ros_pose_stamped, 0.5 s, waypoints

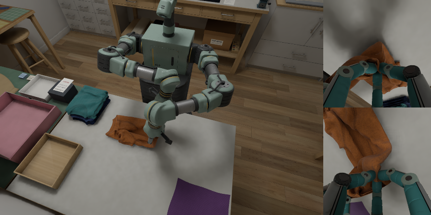R 439 73 132, 22 -14 -96, -49 84 -24, 3, tips 0 -10 143, 9 4 142, -7 4 142. L 552 77 131, -7 -14 -99, 100 -1 -7, 3, tips 0 11 143, 8 -4 142, -8 -4 142. Base. Camera 886 226 863, -56 -17 -81, -29 96 0
right_pose: {position: {x: 0.4389, y: 0.0726, z: 0.1317}, orientation: {x: -0.263, y: 0.955, z: -0.100, w: 0.089}}
right_gripper: {position: 0.0029}
right_thumb: {thumb_x: 0.0000, thumb_y: -0.0104, thumb_z: 0.1431}
right_index: {index_x: 0.0088, index_y: 0.0041, index_z: 0.1419}
right_middle: {middle_x: -0.0073, middle_y: 0.0039, middle_z: 0.1419}
left_pose: {position: {x: 0.5520, y: 0.0767, z: 0.1306}, orientation: {x: 0.706, y: 0.704, z: -0.075, w: 0.026}}
left_gripper: {position: 0.0028}
left_thumb: {thumb_x: 0.0000, thumb_y: 0.0107, thumb_z: 0.1433}
left_index: {index_x: 0.0076, index_y: -0.0039, index_z: 0.1419}
left_middle: {middle_x: -0.0080, middle_y: -0.0040, middle_z: 0.1419}
base: {forward: 0.0000, left: 0.0000, turn_left: 0.000}

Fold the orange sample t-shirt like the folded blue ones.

right_pose: {position: {x: 0.4390, y: 0.0254, z: 0.1725}, orientation: {x: -0.263, y: 0.954, z: -0.110, w: 0.094}}
right_gripper: {position: 0.0188}
right_thumb: {thumb_x: 0.0000, thumb_y: 0.0113, thumb_z: 0.1288}
right_index: {index_x: -0.0182, index_y: -0.0101, index_z: 0.1199}
right_middle: {middle_x: 0.0175, middle_y: -0.0101, middle_z: 0.1213}
left_pose: {position: {x: 0.5526, y: 0.0284, z: 0.1707}, orientation: {x: 0.706, y: 0.703, z: -0.080, w: 0.036}}
left_gripper: {position: 0.0187}
left_thumb: {thumb_x: 0.0000, thumb_y: -0.0112, thumb_z: 0.1290}
left_index: {index_x: -0.0183, index_y: 0.0102, index_z: 0.1205}
left_middle: {middle_x: 0.0181, middle_y: 0.0101, middle_z: 0.1205}
base: {forward: -0.0001, left: 0.0001, turn_left: 0.000}
